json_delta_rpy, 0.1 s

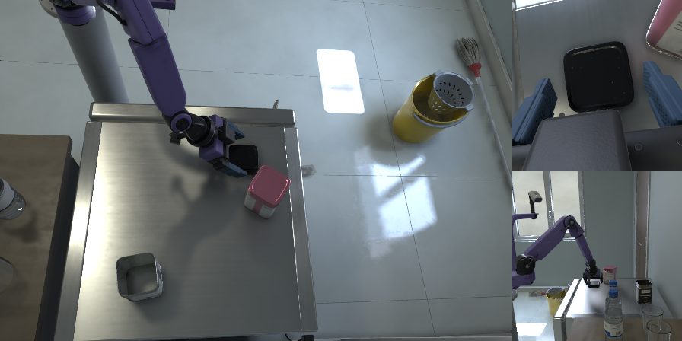R 401 415 890, -1 65 -76, 100 0 -1, 94. Camera 813 323 1726, -40 14 -91, 5 99 14

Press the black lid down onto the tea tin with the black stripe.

{"arm": {"position": {"x": 0.1, "y": 4.8, "z": -5.4}}}
